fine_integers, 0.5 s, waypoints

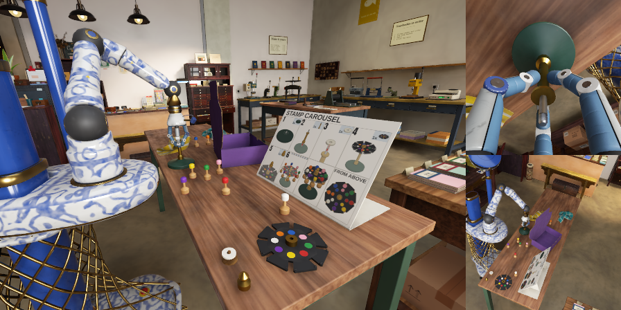R 307 306 928, 1 0 -100, -87 -49 -1, 12, tips 0 -14 146, 11 8 146, -14 7 146. Base. Camera 350 -720 1191, 20 93 -32, 97 -22 -4
30690,30600,92790,-27053,15892,-63,1246,0,-1353,14604,1109,757,14649,-1398,722,14622,0,0,0

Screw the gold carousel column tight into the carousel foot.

30684,30562,92748,-30164,8614,-48,2086,0,-1777,14606,1439,905,14646,-1703,877,14644,-5,-1,-1
